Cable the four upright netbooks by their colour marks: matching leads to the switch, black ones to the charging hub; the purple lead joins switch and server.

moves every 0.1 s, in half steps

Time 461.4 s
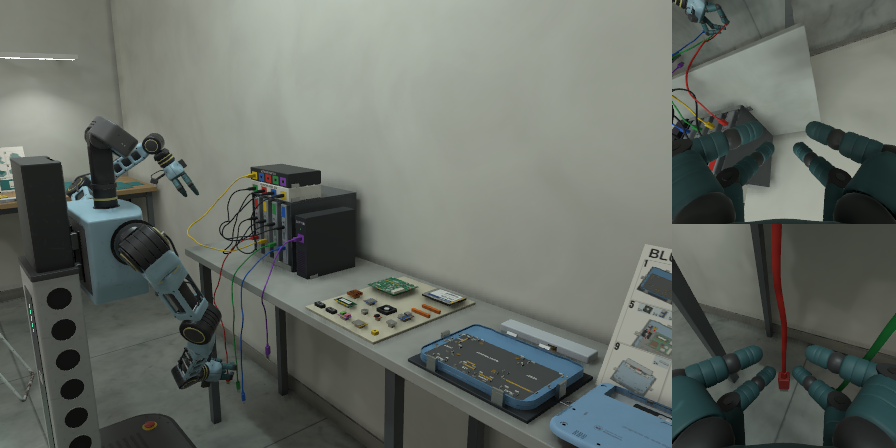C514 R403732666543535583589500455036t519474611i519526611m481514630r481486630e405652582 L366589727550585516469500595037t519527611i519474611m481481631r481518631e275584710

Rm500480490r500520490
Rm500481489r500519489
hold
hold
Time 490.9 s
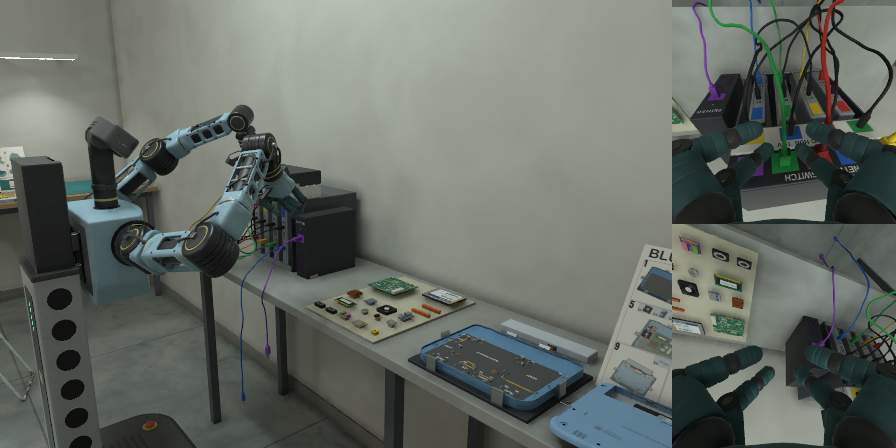C514 R468579594528585545415500553036t519474611i519526611m481518631r481482631e432579513 L441569665522593531440488579037t519527611i519474611m481481629r481519630e360547664

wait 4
L496498500
hold
hold
R485520509487496501500 L478484487
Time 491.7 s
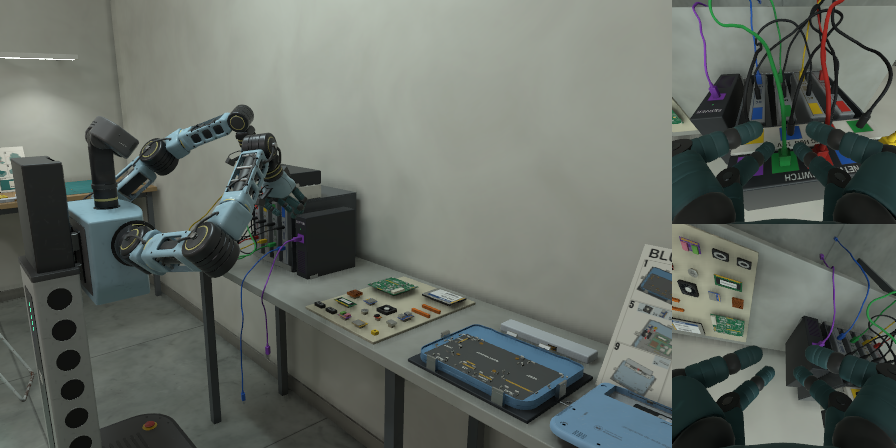C514 R468579594528585545415500553036t519474611i519526611m481518631r481482631e432579513 L440569665522593531440488579037t519527611i519474611m481482631r481518631e359547664

R469546518474492504500 L461468477
R450580533462486506500 L435450474498502497500e450456521
R435606539456484508500 L416442488496506493500e425448545
R428626539452480510500 L399448523493510488500e398450582
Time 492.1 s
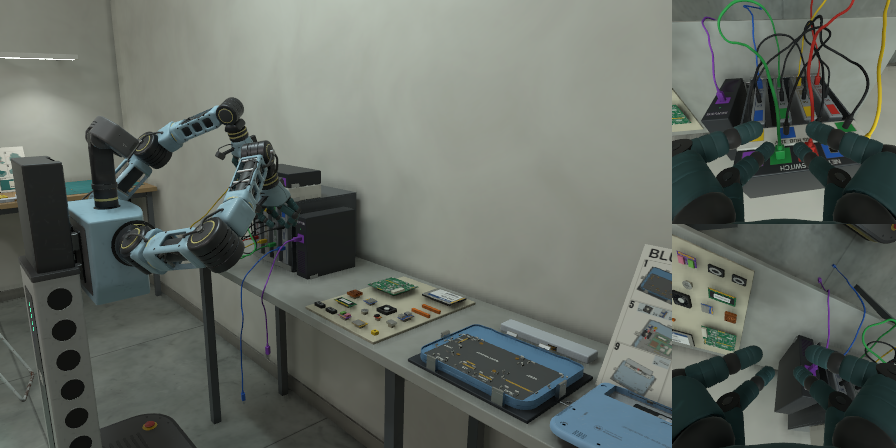C514 R462590598523592530412507547036t519474611i519526611m481518631r481482631e434577517 L432562661524592530441489580037t519527611i519474611m481482631r481518631e352541667

R425636534451476511500 L387460561492512486500e379466610
R425642522448470515500 L385480592492512486500e370490622
R428644508449464516500 L387494607493512485500e369512620
R433644486449456519500 L391508614495512487500e371532612
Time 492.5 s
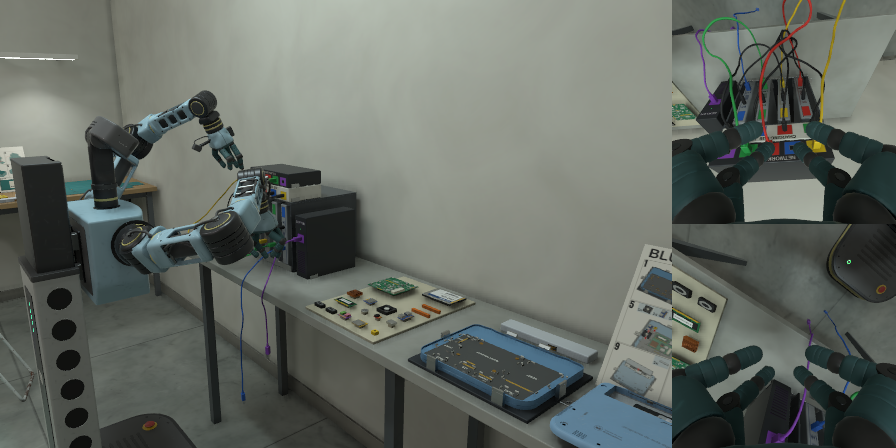C514 R450614602514599504405512530036t519474611i519526611m481518631r481482631e439576525 L415557673534591524446497584037t519527611i519474611m481482631r481518631e331538686

R441642468450450518500 L394516615496512489500e374546601
R445638451455442518500 L393526613497514490500e377560590
R446634441458438516500 L392534611499514491500e379574577
R442634442465432512500 L393544609499514491500e381586566
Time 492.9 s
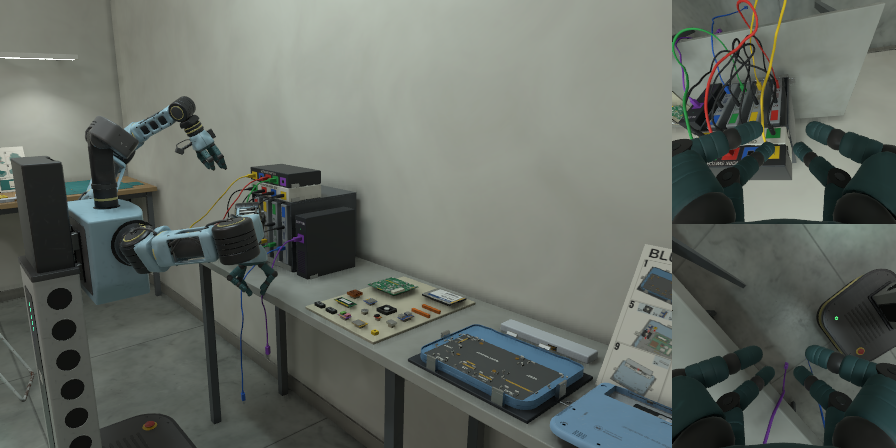C514 R440638595506598480400506496036t519474611i519526611m481518631r481482631e443580530 L397561692542589520453503588037t519527611i519474611m481482631r481518631e309547703

R437636449472430508500 L395550605502514492500e386594554
R430640465478428502500 L397558604503516493500e392600541
R423642481485430498500 L400564602504516495500e398604528
R417640498489430493500 L406564600506516499500
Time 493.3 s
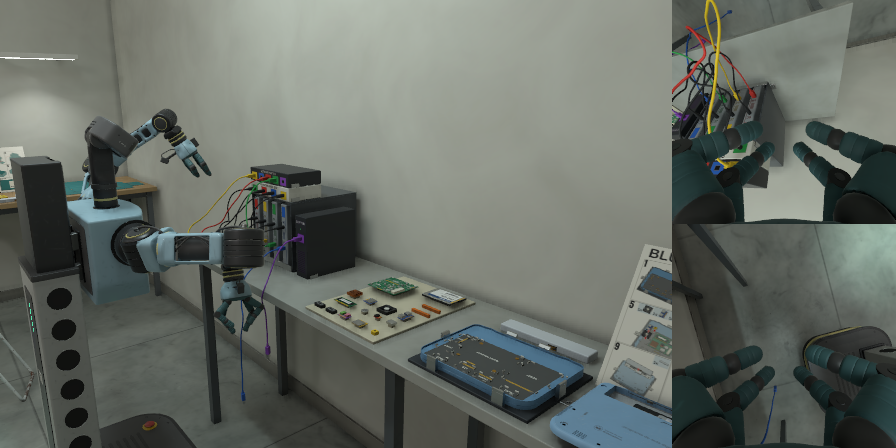C514 R429662588515594469410500456036t519474611i519526611m481518631r481482631e446586537 L380570710549586517462504592037t519527611i519474611m481482631r481518631e290563711

R417638513493434488500 L413560596506514499500
R416638527496436486500 L427546584507512500500
R416638539499438482500 L441530565505508501500
R418636549501438478500 L461516540
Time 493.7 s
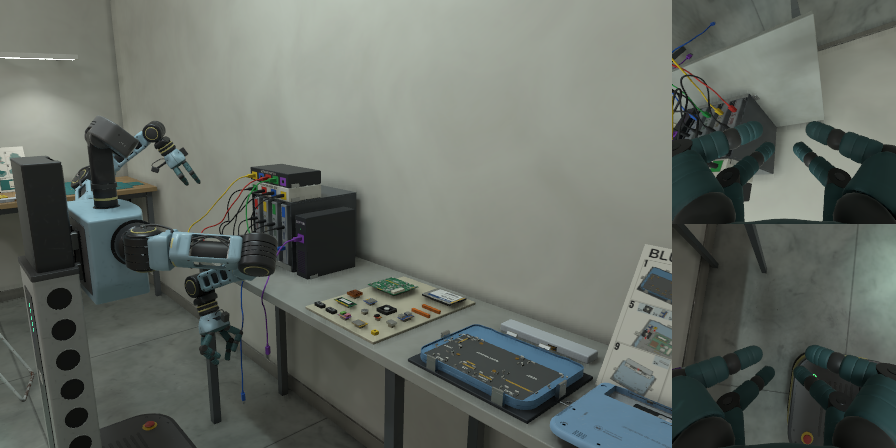C514 R416686591534590473433503425036t519474611i519526611m481518631r481482631e449600564 L368578724551585515469501595037t519527611i519474611m481482631r481518631e279577711

R420634557502438476500
R425632566502438473500
R429630573502436468500
R438624579502436464500e369612600
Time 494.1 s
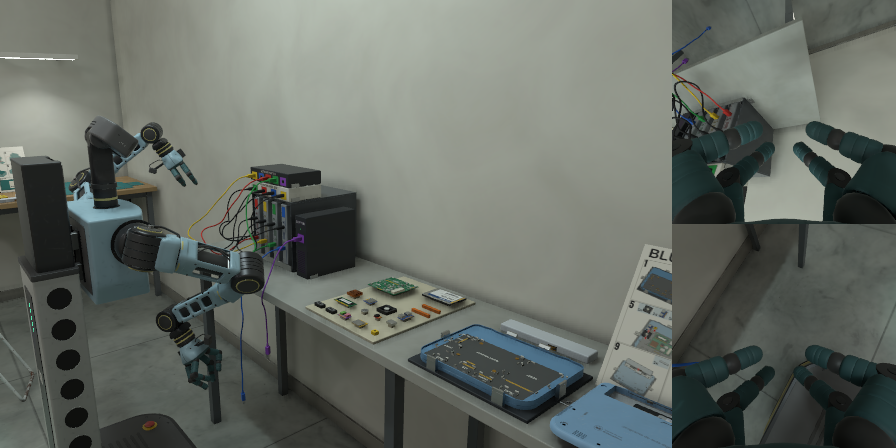C514 R404709602555583489466510407036t519474611i519526611m481518631r481482631e435621590 L365579727550585516469500595037t519527611i519474611m481482631r481518631e278579711

R448616585502436461500e366614557
R464602584502436457500e375608517
R480588580500438453500e386598489
R499570573501438451500e402584472
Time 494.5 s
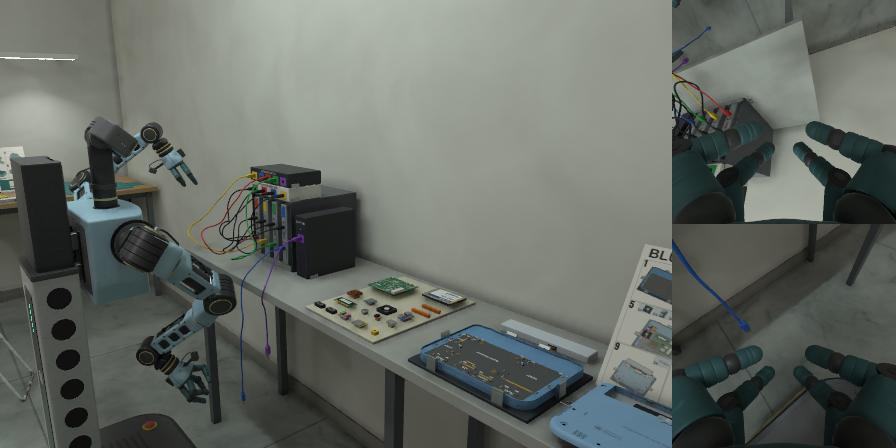C514 R397727617573568512505513401036t519474611i519526611m481518631r481482631e413640597 L365579727550585516469500595037t519527611i519474611m481482631r481518631e278579711

R516554565499440447500e419572458
R530536554496444446500e438558451
R545524543497450448500e456546450
R557512536496464463500e485526460
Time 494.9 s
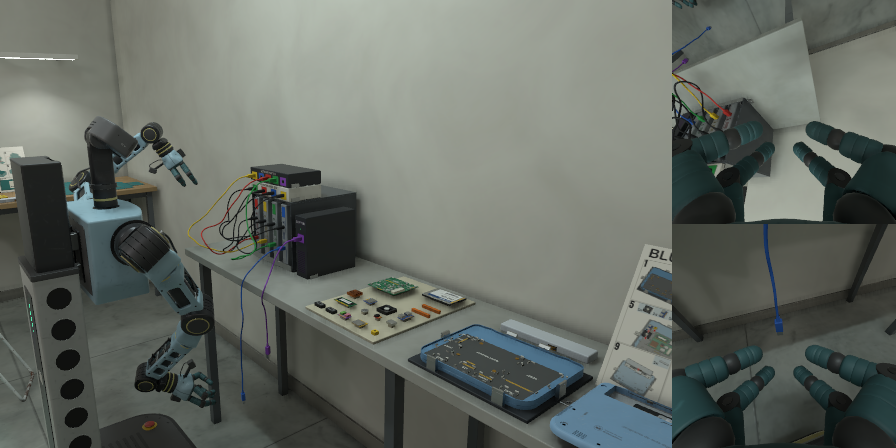C514 R400734628581545537539505408036t519474611i519526611m481518631r481482631e400650590 L365579727550585516469500595037t519527611i519474611m481482631r481518631e278579711

R562504530e510510473
R551500519e519502484
R534498510
hold
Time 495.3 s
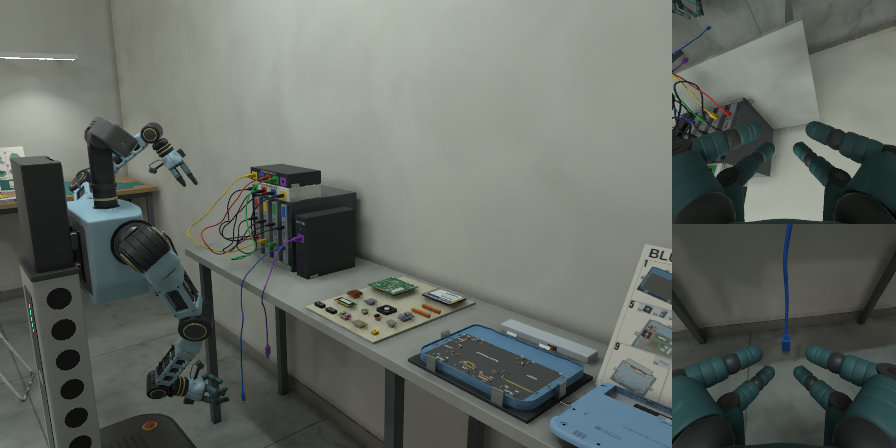C514 R407735632582538544547500412036t519474611i519526611m481518631r481482631e401652586 L365579727550585516469500595037t519527611i519474611m481482631r481518631e278579711

R506498499502500499500
hold
R502500496
hold
